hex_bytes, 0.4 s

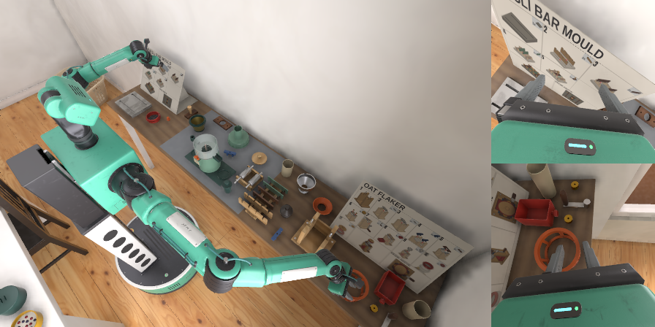R 386 1056 156, 56 76 -31, -48 0 -88, 38. L -554 901 1380, 16 86 49, 95 -1 -31, 110. Base. Camera 1158, -1 81 58, 100 1 0

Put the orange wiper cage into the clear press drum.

7F581682B8057FA800A7F800800800800800800008800800800
